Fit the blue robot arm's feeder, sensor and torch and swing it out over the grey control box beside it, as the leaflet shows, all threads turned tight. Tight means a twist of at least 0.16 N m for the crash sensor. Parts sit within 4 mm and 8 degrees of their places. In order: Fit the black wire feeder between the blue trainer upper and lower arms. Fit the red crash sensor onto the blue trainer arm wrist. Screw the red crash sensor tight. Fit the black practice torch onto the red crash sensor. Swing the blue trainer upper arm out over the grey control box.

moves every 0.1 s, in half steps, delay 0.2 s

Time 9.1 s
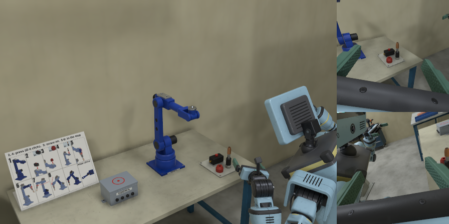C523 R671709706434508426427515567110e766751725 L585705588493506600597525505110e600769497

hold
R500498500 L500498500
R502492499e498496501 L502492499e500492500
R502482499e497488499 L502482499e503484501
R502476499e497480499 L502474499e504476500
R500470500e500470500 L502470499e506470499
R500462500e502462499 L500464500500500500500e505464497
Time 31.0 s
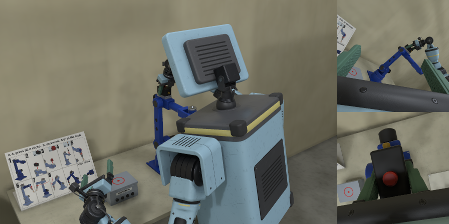C523 R492667706477591534583499556044e570648663 L430677533490481598582443497110e497720447

hold
R500498500500500500500
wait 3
R500500500500500500518
hold
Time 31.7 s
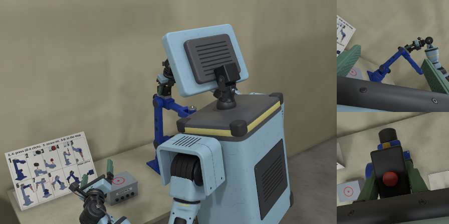C523 R492667706477591534582499557044e570648662 L430676533490481598582443497110e497720447

hold
hold
R500502500
R503490496497500499500
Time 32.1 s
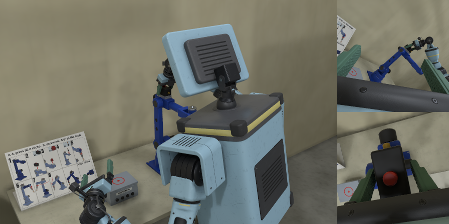C523 R492667706477591534582500557062e570648662 L430677533490481598582443497110e497720447

R506476490
R512456483500500500500
R517440476
R523434475502498499500
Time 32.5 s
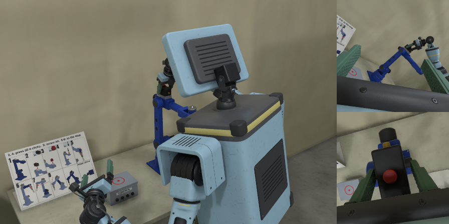C523 R493663705477592533582500557062e570646662 L430677533490481598582443497110e497720447

R531438481503496496500
R547458495504490494500e532476506
R563480509506482490500e558482509
R586502520508472485500
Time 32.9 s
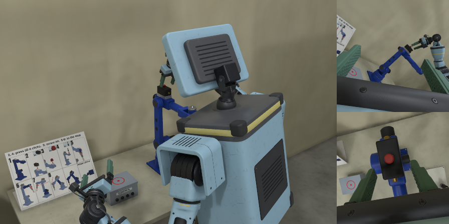C523 R500649701478591535580497560062e574640663 L430677532490481598582443497110e497720447

R601518524508464480500
R608538520506458477500
R605554515504456476500
R597570506502456477500
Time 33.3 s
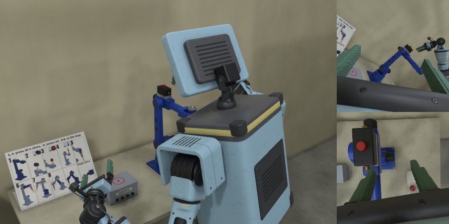C523 R518651705481592535564485575062e593642665 L430677533490481598582443497110e497720447

R587584495498456479500
R573596484497460479500
R561604479495462480500
R553608472492464484500
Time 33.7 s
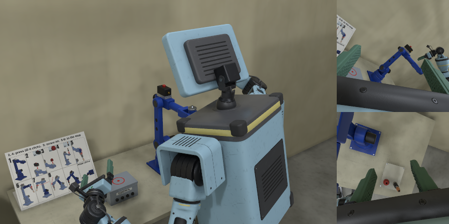C523 R540670705486595529529476592062e613647662 L430677533490481598582443497110e497720447

R548610470490466485500
R548610470490466485500
R546610471491464487500
R545610469490464489500
